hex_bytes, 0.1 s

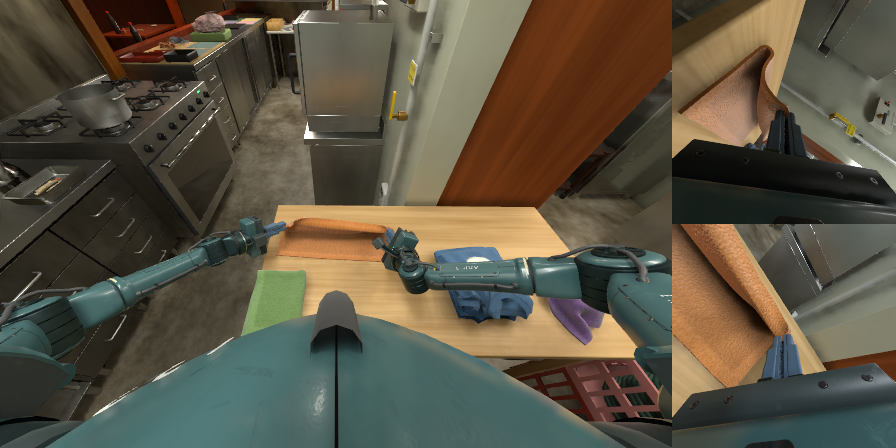R 167 547 439, -6 39 92, 35 -85 39, 2. L -173 544 467, 70 28 66, -3 -91 41, 3. Base. Head 0 49. Camera 1429, 0 75 66, 100 0 0

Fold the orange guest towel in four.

7FF7E77FA8507E278CFFF7F77F27F0842761851FD0800800800800800
